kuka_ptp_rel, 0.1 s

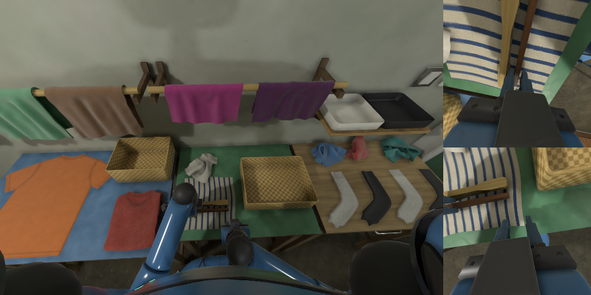R joints -60 -27 134 -26 -91 57, 283 -59 833, 50 -1 -86, -1 -100 0, 36. L joints -23 -10 122 -2 -107 -68, 360 105 809, 9 0 -100, -100 0 -9, 16. Torso joints 645. Base. Head -3 52. Camera 106 -4 1565, 62 -3 -78, -5 -100 0

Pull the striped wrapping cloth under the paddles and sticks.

R: PTP_REL {A1 -0.01, A2 -0.20, A3 -1.06, A4 0.00, A5 1.13, A6 0.56}
L: PTP_REL {A1 -0.01, A2 -0.14, A3 -0.39, A4 0.00, A5 0.52, A6 0.02}
SET_torso({t1 6.0})
